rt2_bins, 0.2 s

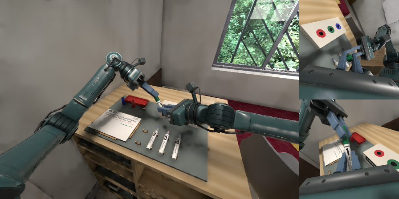R 487 49 137, 50 78 -38, 84 -53 0, 15. L 512 87 184, -14 -83 -54, -75 -28 61, 16. Base. Camera 116 19 425, 81 18 -55, 22 -98 0

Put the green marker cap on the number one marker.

0 128 128 128 128 128 128 177 128 128 128 128 128 128 255 128 128 128
